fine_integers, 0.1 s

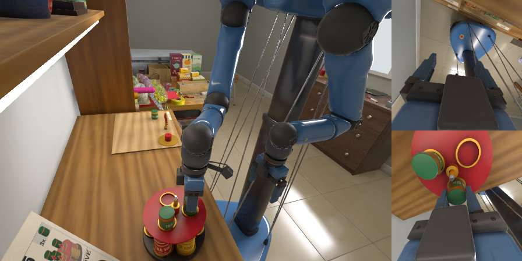R 433 183 161, 0 0 -100, -40 -92 0, 42. L 166 216 131, 0 0 -100, 0 -100 0, 94. Base. Camera 629 516 645, -42 -74 -53, -89 45 8
43337,18272,16099,30712,-6431,36,4210,16558,21597,13068,31412,34,6,9400,0,0,0

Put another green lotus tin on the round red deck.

43348,18276,15561,30715,-6432,48,3109,16550,21594,13096,31413,34,8,9400,9,12,1
